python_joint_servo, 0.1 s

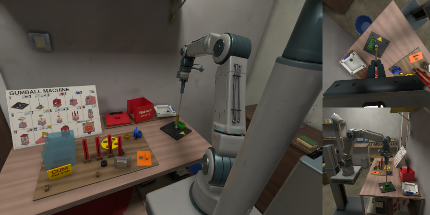R joints 29 23 17 84 -6 75 -63, 561 -157 290, 0 0 -100, -78 63 0, 6. Torso joints 483. Base. Camera -167 377 615, 78 -43 -45, -44 -89 9
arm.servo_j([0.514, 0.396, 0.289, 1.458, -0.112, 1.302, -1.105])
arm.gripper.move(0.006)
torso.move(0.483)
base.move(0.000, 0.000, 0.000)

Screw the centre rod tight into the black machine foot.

arm.servo_j([0.439, 0.389, 0.185, 1.461, -0.071, 1.296, -0.596])
arm.gripper.move(0.000)
